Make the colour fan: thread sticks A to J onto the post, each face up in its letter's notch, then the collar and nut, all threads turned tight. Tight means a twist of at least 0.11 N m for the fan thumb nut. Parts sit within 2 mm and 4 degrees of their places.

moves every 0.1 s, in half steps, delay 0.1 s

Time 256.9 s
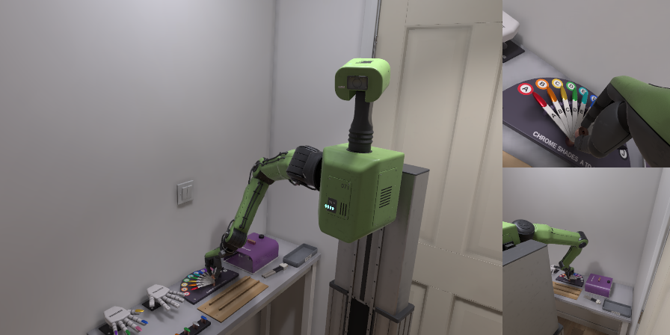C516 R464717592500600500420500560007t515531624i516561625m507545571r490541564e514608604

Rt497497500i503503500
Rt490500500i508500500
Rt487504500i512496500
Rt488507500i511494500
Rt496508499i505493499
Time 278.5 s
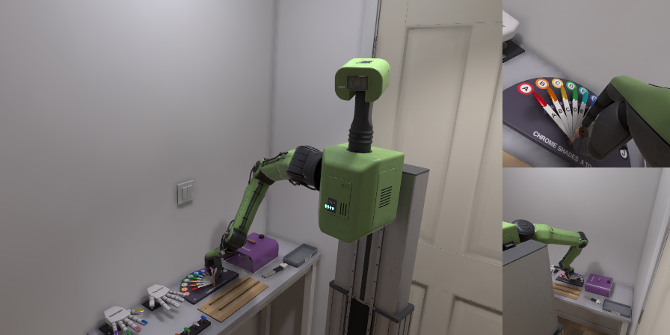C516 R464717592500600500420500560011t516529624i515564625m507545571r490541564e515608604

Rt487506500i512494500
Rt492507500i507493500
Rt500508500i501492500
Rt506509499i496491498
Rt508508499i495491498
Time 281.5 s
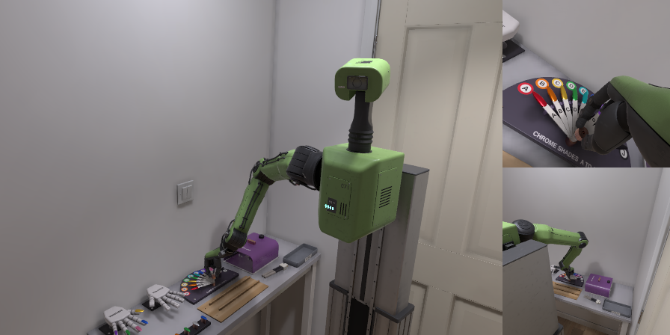C516 R464717592500600500420500560000t506535624i524556625m507545571r490541564e515608604

Rt510506498i495495498
Rt510507498i496494498
hold
Rt504500500i498501500
Rt503497500i499504500
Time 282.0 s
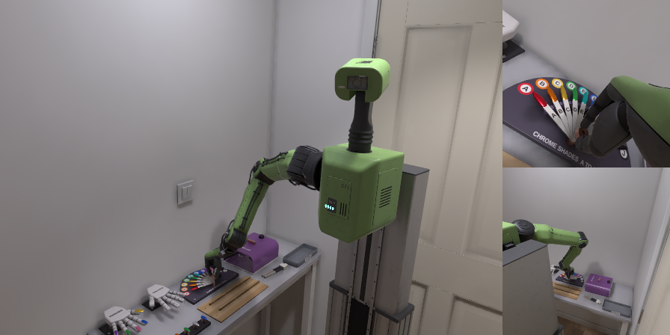C516 R464717592500600500420500560005t514532625i516559625m507545571r490541564e515608604

Rt502496500i499505500
Rt498497499i502504499
Rt491500500i507501500
Rt487504500i512497500
Rt488506500i512494500
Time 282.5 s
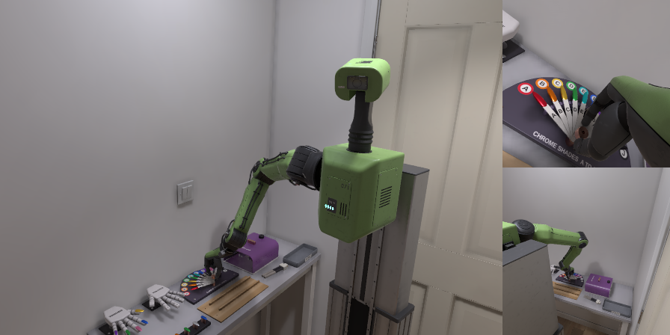C516 R464717592500600500420500560012t513528624i518564625m507545571r490541564e515608604

Rt494507499i506493499
Rt501508499i499492499
Rt506509499i495491498
Rt507508499i495492498
Rt507505500i496495499
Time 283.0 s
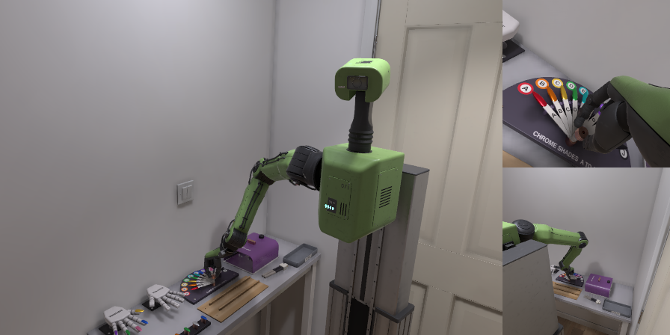C516 R464717592500600500420500561000t504537624i527555625m507545571r490541564e515608604

R500502500t507504499
Rt508504499i496496498
Rt509504498i496496497
Rt510505498i495496497
Rt510506498i495495498
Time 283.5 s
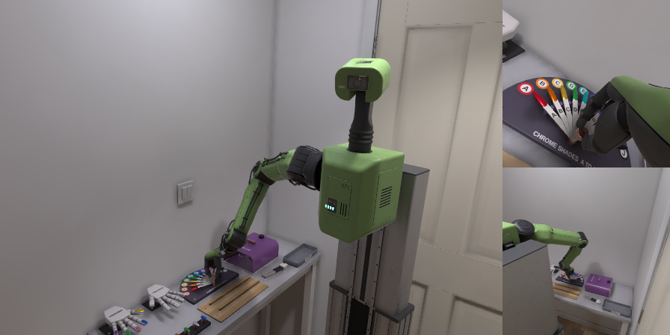C516 R464717592500600500420500560002t507534624i522557625m507545571r490541564e515608604

Rt510507498i496494498
Rt509508498i497493498
hold
R499500498t504498500i499503500
Rt503495500i499505500
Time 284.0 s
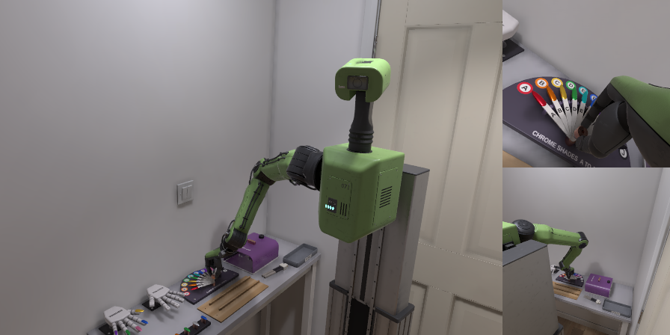C516 R464717592500600500420500561005t514532624i516560625m507545571r490541564e515608604

Rt501496500i501505500
Rt495498500i505502500
Rt489502500i511498500
Rt487506500i512494500
Rt491508500i508493500
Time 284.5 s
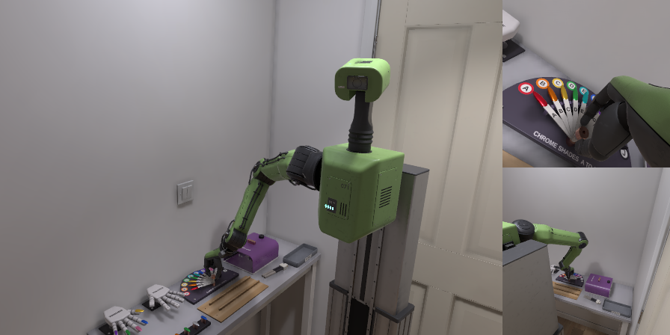C516 R464717592500600500420500560011t511528624i521564625m507545571r490541564e515608604

Rt498508499i501493499
Rt504509499i496492498
Rt507509499i495491498
Rt508505500i497495499
Ri497496498
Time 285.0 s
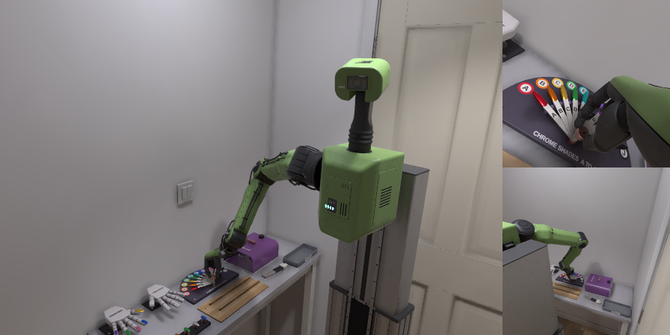C516 R464717592500600500420500561000t504537624i526555625m507545571r490541564e515608604

Rt508504499i496496498
Rt508504498i495496497
Rt509505498i495495498
Rt509506498i495495498
Rt509507498i496494498
